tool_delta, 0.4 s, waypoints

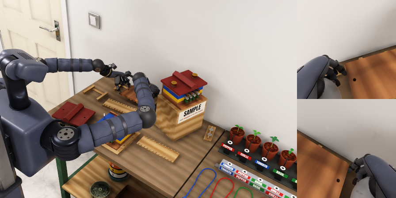R 76 1080 1409, 0 100 2, 67 -1 74, 47, tips 12 4 124, 15 89 125, 7 44 74, -10 40 66, -22 39 60. L -62 1091 1514, 41 86 -30, -59 0 -81, 40, tips 7 -9 124, 14 -84 126, 7 -44 71, -10 -40 63, -21 -39 57. Base. Camera 1153, 4 61 79, 100 -7 0

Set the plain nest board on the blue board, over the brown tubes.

R519419456500492498499t512500501i501500500m500500500l500500500 L502584464501510498503t508501501i501497500m500500498r500499499l500500499 B500500500
